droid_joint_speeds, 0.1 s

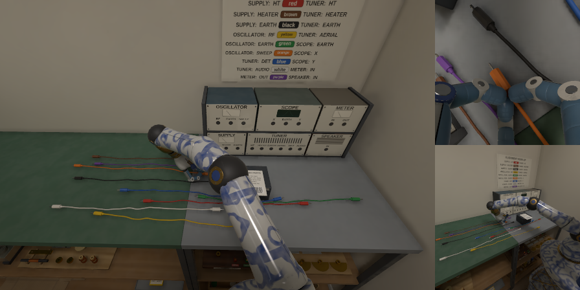R joints -21 64 38 49 120 -99 133, 589 230 11, 8 -54 -84, -11 83 -55, 3, tips 0 -10 130, 10 4 131, -7 1 133. Torso joints 384. Base. Head 1 39. Camera 26 153 620, 78 2 -63, 2 -100 0

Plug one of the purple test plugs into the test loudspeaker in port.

[-0.05, 0.05, 0.00, -0.07, 0.06, -0.09, 0.08, 1.00, 0.000, 0.000, 0.000, 0.000, 0.000, 0.000, -0.014, 0.006, 0.007, 0.000, 0.000, 0.000, 0.00, 0.00, 0.00]
